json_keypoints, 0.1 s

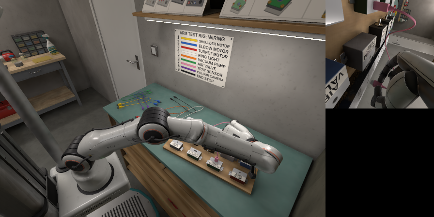R 780 -215 88, 84 34 -42, -38 93 -1, 1, tips 27 51 154, 28 82 157, 9 64 89, -15 61 80, -31 60 73. Base. Camera 156 -547 731, 38 70 -60, 85 -52 -7
{"arm": {"points": [679.2, -254.9, 139.4, 784.0, -224.2, 88.6, 776.2, -205.0, 88.4], "thumb": [27.4, 51.1, 154.4], "index": [27.7, 82.2, 156.9], "middle": [9.4, 64.0, 89.0], "ring": [-14.8, 60.7, 79.6], "little": [-31.4, 59.9, 72.6]}, "base": [0.0, 0.0, 0.000]}

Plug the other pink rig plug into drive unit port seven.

{"arm": {"points": [680.6, -256.4, 134.5, 785.0, -224.3, 83.7, 777.0, -206.0, 82.8], "thumb": [32.0, 72.1, 143.0], "index": [29.0, 63.0, 146.0], "middle": [9.4, 64.1, 88.9], "ring": [-14.3, 60.5, 79.0], "little": [-30.8, 59.8, 72.6]}, "base": [0.1, -0.1, 0.000]}
